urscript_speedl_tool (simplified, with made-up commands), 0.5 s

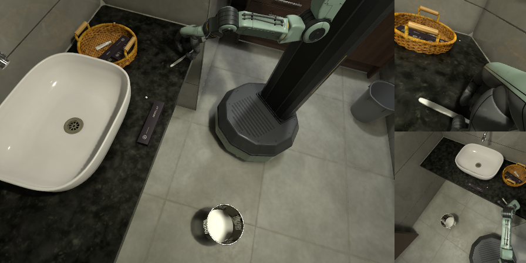R -2 710 719, -21 97 -13, -69 -5 72, 10, tips 22 36 128, 24 76 130, 8 53 90, -13 48 80. Camera 1485, 7 90 44, 100 -8 0

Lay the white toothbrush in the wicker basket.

speedl(in_tool([-0.010, 0.006, 0.047, 0.00, 0.00, 0.00]), a=5)
rq_move(234)
set_thumb([0.000, 0.000, 0.000])
set_index([0.000, 0.000, 0.000])
set_middle([0.000, 0.000, 0.000])
set_ring([0.000, 0.000, 0.000])
